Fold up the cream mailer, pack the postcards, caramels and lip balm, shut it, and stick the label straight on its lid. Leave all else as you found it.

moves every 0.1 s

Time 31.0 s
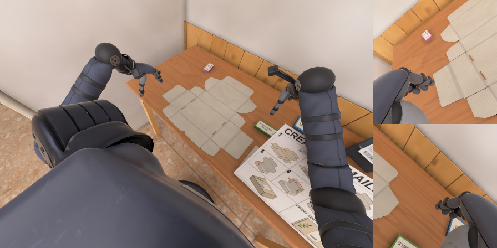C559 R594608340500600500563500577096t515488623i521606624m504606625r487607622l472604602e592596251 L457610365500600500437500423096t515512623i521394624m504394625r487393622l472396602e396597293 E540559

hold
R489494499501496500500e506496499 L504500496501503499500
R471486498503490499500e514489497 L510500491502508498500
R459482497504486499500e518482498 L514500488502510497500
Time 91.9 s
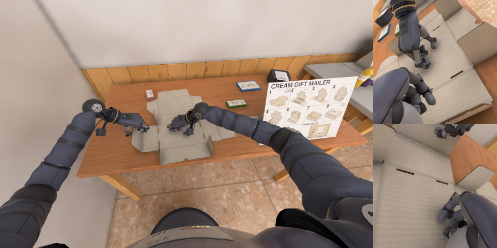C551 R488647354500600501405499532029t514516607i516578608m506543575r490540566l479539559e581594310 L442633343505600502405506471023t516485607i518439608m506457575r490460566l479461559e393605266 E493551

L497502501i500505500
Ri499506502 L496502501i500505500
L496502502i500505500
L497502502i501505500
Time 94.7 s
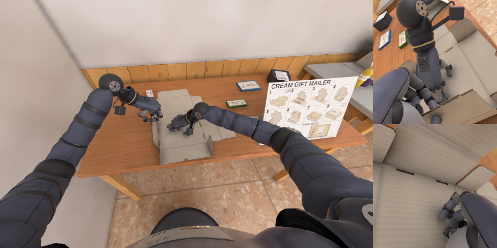C551 R488647354500600501405500532030t514516607i516578608m506543575r490540566l479539559e581594309 L462613346497600499404497471000t516467609i520454606m507455563r490457556l478458551e402598283 E493551

Rt501498502 L501498502
Ri500503501 L500500502t503484490i504515486
L500501502t501495497i501505496
L500502502t500501500i500499500
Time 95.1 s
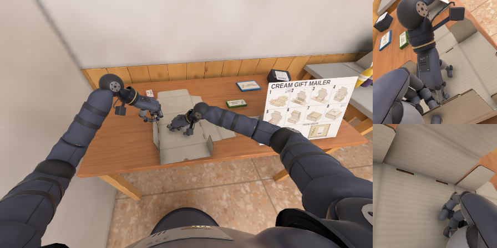C551 R488647354500600501405499532030t514516607i516579607m506543575r490540566l479539559e581594310 L463613346498600500404498471000t516467609i520454607m507455563r490457556l478458551e402598283 E493551

L500501502t500503500i500498501
Ri499502501 L500498502t500504499i499497501
L499494502t500504499i499495501m500500501
L498488502t501510498i498483500m500501505r500500503l500501501
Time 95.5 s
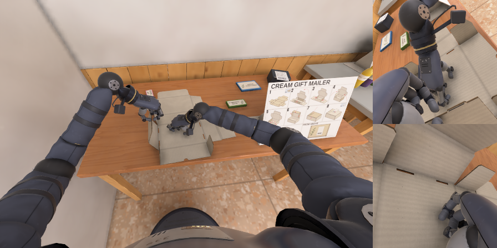C551 R488647354500600501405500532030t514516607i516579607m506543575r490540566l479539559e581594310 L462610346498600500404498471006t516472609i519449608m507455563r490457556l478458551e402598284 E493551

L496478502t501513498i498480500m500502507r500503506l500502503
Ri500501502 L494473502t501511499m500501504r500501504l500502505
L496482502t500500499i499493500m500500506r500502506l501501503
Lt500494500m500500505r500501505l502502503
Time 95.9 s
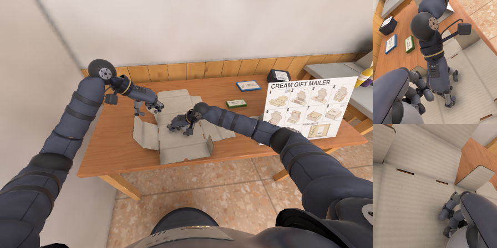C551 R488647354500600501405499532030t514516607i516579608m506543575r490540566l479539559e581594310 L461601346498600500404498471024t517482607i517431608m507456571r490459563l478460555e401593287 E493551

L499502503t500493499r500502503l501502503
Lr500500502
hold
Rt501498503i499500502 Ll500499501
Ri499500501 L500502504
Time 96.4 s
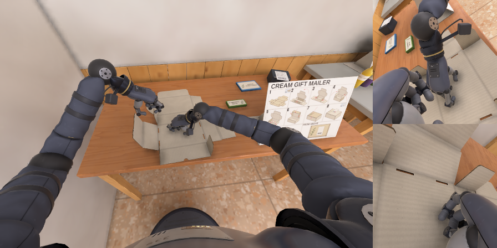C551 R488647354500600501405499532030t514516607i516578608m506543575r490540566l479539559e581594310 L461601346498600500404498471018t517476606i517430608m507456574r490460566l478462558e401593287 E493551

Ll500499501
L499502504
hold
Ll501500501
hold
Rt501498503 Lt500501502i500498503m499500502
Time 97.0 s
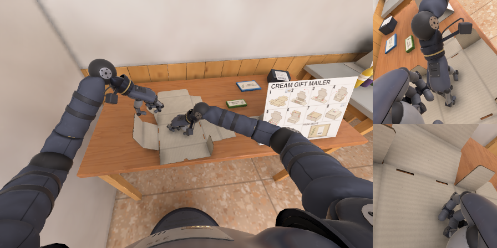C551 R488647354500600501405499532030t514516607i516578608m506543575r490540566l479539559e581594310 L461601346498600500404498471018t517476606i517430608m507456574r490460566l479461559e402593287 E493551

Lt501506510i500490511m499499514
Lt501519517i501477517m498488535
Lt501529515i505470513m499458547
Lt499528507i506479505m501445535
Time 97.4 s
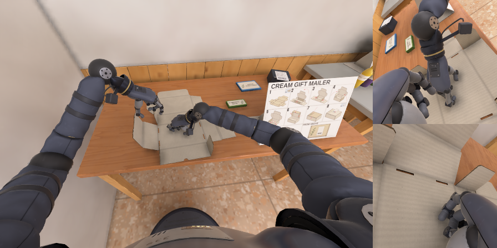C551 R488647354500600501405499532030t514516607i516578608m506543575r490540566l479539559e581594310 L461601346498600500404498471054t518494623i518406626m504444610r490460566l479461560e402593287 E493551

Lt498518500i505491500m502451516
Lt498508498i503496499m502473502
Ri500500501
Lm500496499
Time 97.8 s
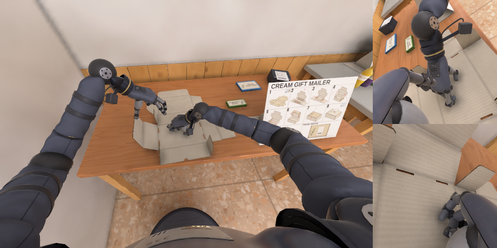C551 R488647354500600501405499532030t514516607i516578608m506543575r490540566l479539559e581594310 L461601346498600500404498471096t516512623i524395625m507395626r490460566l479461560e402593287 E493551

Rt501499503
hold
hold
R504518499i500499501 L498505517507500503500t499496501i500502500m500502500
R505518500 L496509532514500506500t499484502i500510501m500511500
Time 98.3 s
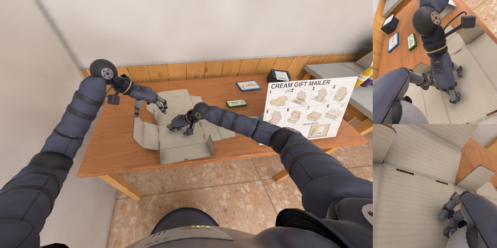C551 R488647354500600501405499532030t514516607i516578608m506543575r490540566l479539559e581594310 L460602351494600507405497470096t515510623i524398625m506395625r490460566l479461560e402593287 E493551

Rt500499503 L495510538516500507500t500483501i500512500m500513500
L495510538517500507500t500486500m500512500
R506518500i500499500 L497512536517500506500t500489500i500509499m500512500
L497518533514500505500t500485500i500513500m500512500
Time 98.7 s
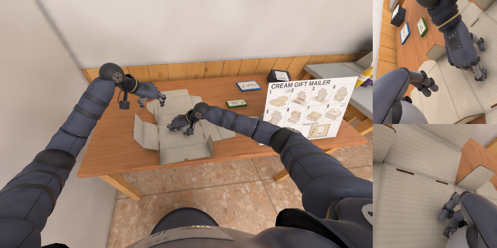C551 R489647354500600501405499532030t514516607i516578607m506543575r490540566l479539559e581594310 L458606367485594531405495469065t515491624i524411625m506412625r490460566l479461560e403593288 E493551

L497529528509500504500t500491500i500513500m500512500
L497538522505500502500t500495500i500512500m500512500
L497538517t500498500i500505500m500505500
L498532513t500498500i500505500m500505500
